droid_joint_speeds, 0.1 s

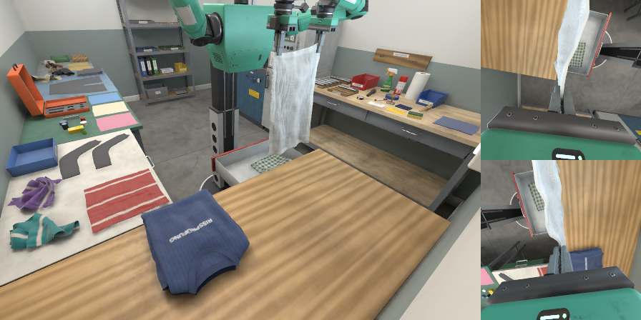R joints 120 36 -98 116 -64 88 -12, 462 -111 1417, 0 -1 -100, 100 0 0, 3. L joints 110 39 -88 118 111 -96 -11, 461 131 1410, -1 0 -100, -100 0 1, 3. Torso joints 905. Base. Camera 1130 -772 1555, -66 49 -58, 58 81 3

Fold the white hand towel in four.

[0.08, 0.05, 0.09, 0.16, 0.11, 0.04, 0.13, 0.99, 0.05, 0.10, 0.08, 0.23, 0.11, -0.02, 0.15, 0.99, 0.000, 0.000, 0.000, 0.00]
